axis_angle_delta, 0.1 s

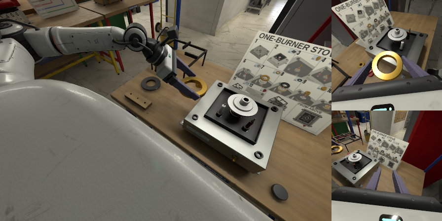R 457 -334 1113, 73 40 -56, 48 -88 -1, 42. L 481 193 965, 45 -59 -67, -79 -61 1, 111. Base. Camera 127 46 1302, 46 37 -81, 63 -78 0

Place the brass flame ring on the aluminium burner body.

right position: 0.0 0.0 0.0
left position: 1.0 -3.5 3.7; rotation: -0.18 -0.17 -0.97 2.3; gripper: 10.1
base: 0.0 0.0 0.0
